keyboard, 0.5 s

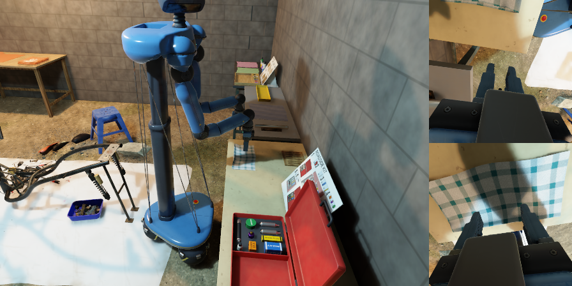R 223 893 1463, 0 100 0, -10 0 -99, 66. L 191 888 1711, 0 100 0, -99 0 11, 22. Base. Camera 980, 1 51 86, 100 -2 0

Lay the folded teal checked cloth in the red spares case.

R> f28 w4 q1
